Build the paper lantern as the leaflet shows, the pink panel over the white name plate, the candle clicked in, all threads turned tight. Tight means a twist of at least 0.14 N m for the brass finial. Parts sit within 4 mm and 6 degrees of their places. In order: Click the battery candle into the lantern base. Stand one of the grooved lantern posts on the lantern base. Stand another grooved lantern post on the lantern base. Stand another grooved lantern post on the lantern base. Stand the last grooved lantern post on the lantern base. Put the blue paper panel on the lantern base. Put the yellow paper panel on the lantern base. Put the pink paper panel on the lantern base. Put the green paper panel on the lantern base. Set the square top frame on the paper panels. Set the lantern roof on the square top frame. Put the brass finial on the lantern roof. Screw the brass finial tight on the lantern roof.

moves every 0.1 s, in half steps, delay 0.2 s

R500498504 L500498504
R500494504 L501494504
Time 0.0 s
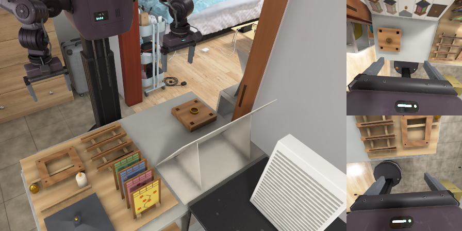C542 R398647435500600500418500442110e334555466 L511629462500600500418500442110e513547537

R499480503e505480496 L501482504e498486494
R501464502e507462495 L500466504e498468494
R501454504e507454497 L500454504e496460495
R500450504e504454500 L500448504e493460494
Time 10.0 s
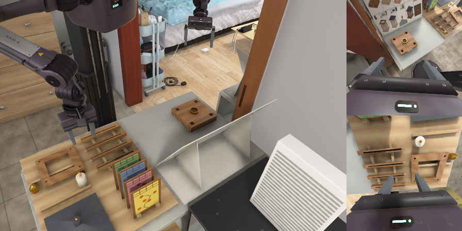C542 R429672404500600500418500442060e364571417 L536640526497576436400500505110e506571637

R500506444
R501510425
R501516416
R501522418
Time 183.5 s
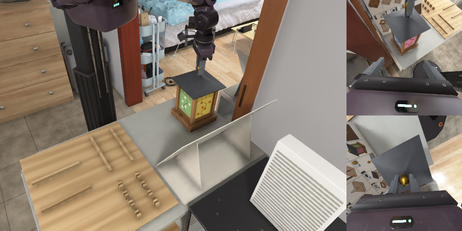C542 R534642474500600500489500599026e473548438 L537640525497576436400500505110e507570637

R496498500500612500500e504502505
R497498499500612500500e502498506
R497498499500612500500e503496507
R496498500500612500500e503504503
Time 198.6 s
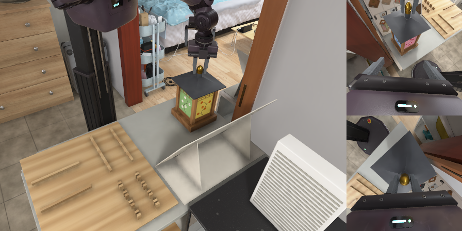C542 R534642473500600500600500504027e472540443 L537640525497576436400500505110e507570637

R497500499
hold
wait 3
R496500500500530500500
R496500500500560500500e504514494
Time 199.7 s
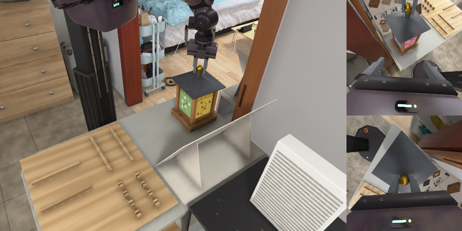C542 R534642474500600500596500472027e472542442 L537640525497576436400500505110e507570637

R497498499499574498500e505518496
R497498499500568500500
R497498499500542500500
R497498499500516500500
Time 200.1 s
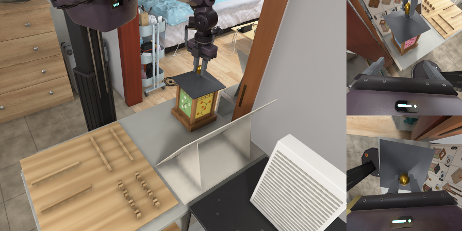C542 R534642474500600500572500430027e473546439 L537640525497576436400500505110e507570637

hold
hold
hold
hold
hold
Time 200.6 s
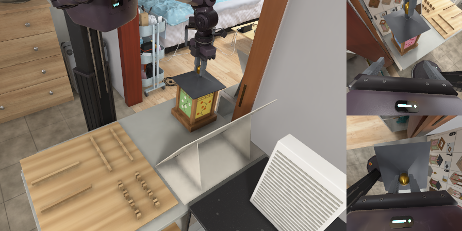C542 R534642473500600500552500415026e473548439 L537640525497576436400500505110e507570637

hold
hold
R497500499500496500500
R497500499500490500534
R496498500500492500500
R496498500500496500500
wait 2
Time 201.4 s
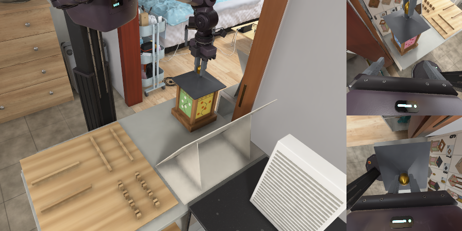C542 R534642473500600499556500417031e473547439 L537640525497576436400500505110e507570637

hold
hold
R496490500
R496480500
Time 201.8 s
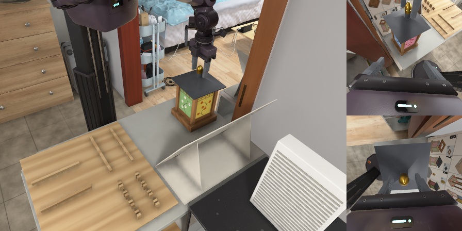C542 R534642473500600500557500418060e473547439 L537640525497576436400500505110e507570637

R493468498
R485458495
R468452489
R452452480e460458474
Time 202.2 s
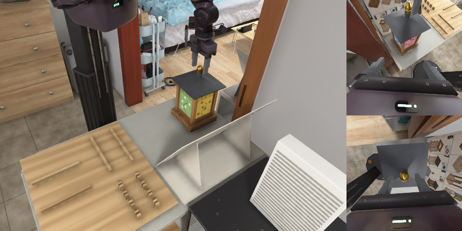C542 R534637473500600499557500418060e472545438 L537640525497576436400500505110e507570637

R429462471e447452467
R414470466e437466453
R415478468e439482451
R425486471e446490458
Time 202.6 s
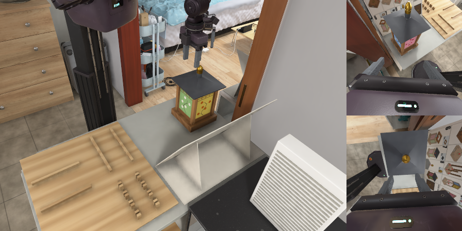C542 R522628468500600499557499418060e463537432 L537640525497576436400500505110e507571637

R445490478
R465492486
R481496494
hold
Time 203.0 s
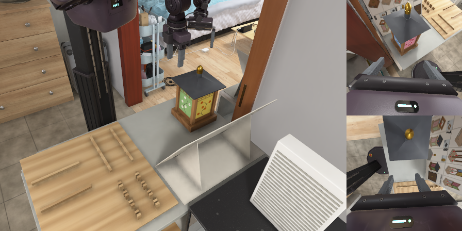C542 R507625463501600500557499418060e450533422 L537640525497576436400500505110e507571637

hold
hold
hold
hold
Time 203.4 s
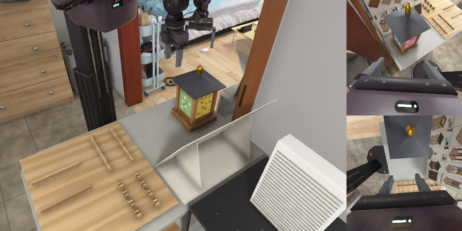C542 R506625463500600500557500418060e448533421 L537640525497576436400500505110e507571637

hold
hold
hold
hold
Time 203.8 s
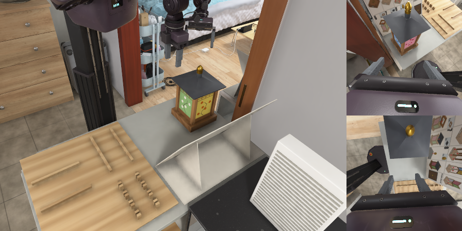C542 R506625462500600500557500418060e448533421 L537640525497576436400500505110e507571637

hold
hold
hold
hold
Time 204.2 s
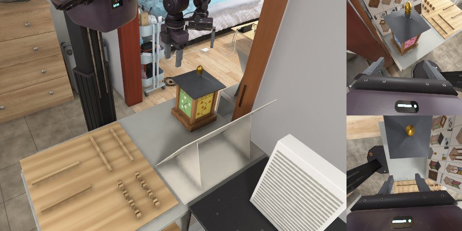C542 R506625462500600500557500418060e448533421 L537640525497576436400500505110e507571637

done
